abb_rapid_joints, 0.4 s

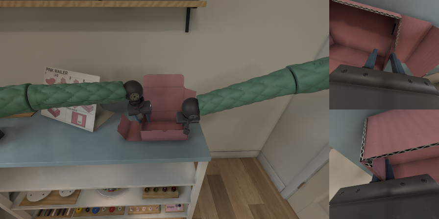R joints 106 39 -124 119 56 -60 93, 756 -136 30, 50 0 -87, 0 100 -1, 8. L joints 90 41 -96 113 77 -72 73, 749 85 68, 22 -14 -97, 3 99 -14, 38. Torso joints 608. Base. Head -2 35. Camera 152 -3 564, 81 -3 -58, -3 -100 0
T_ROB_R: MoveAbsJ [106.3,39.0,-124.1,118.8,55.6,-60.5,92.5], vmax, fine, tool0;
T_ROB_R: g_MoveTo 8.4;
T_ROB_L: MoveAbsJ [89.6,41.4,-96.4,112.7,76.8,-72.3,72.8], vmax, fine, tool0;
T_ROB_L: g_MoveTo 38.1;
Set_torso [608.1];
Set_base [0.0,0.0,0.0];
Set_head [-1.9,35.0];

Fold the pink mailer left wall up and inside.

T_ROB_R: MoveAbsJ [106.4,39.0,-124.1,118.8,55.7,-60.3,92.6], vmax, fine, tool0;
T_ROB_R: g_MoveTo 4.1;
T_ROB_L: MoveAbsJ [89.5,38.9,-102.1,116.3,55.7,-74.5,84.8], vmax, fine, tool0;
T_ROB_L: g_MoveTo 44.7;
